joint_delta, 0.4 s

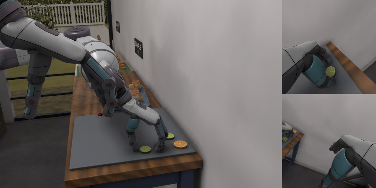R joints 115 73 -46 128 81 -98 50, 582 -329 312, 1 0 -100, 100 0 1, 119, tips 21 -14 152, 30 130 154, 6 130 155. L joints 129 33 -103 110 55 -71 82, 754 -3 31, 0 0 -100, -100 8 0, 52, tips 21 -22 153, 34 -94 154, 9 -94 155. Torso joints 368. Camera 679 -805 496, 7 94 -33, 100 -9 -3

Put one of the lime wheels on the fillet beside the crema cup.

R500499499499499500499500t500500500i500500500 L495499499498495501501491t500494500i500505500m500505500
